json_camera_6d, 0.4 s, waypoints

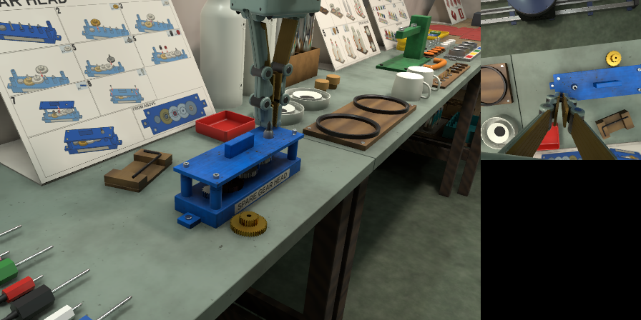R 47 -79 736, -4 90 42, -77 24 -59, 6. Base. Camera 331, 4 -91 -42
{"arm": {"position": [0.047, -0.079, 0.736], "rotation": [0.637, 0.348, -0.688, -0.770, 0.245, -0.589], "gripper": 0.006}, "base": [0.000, 0.000, 0.000]}

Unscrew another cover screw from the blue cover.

{"arm": {"position": [0.047, -0.078, 0.737], "rotation": [0.761, 0.301, -0.575, -0.648, 0.302, -0.699], "gripper": 0.014}, "base": [0.000, 0.000, 0.000]}
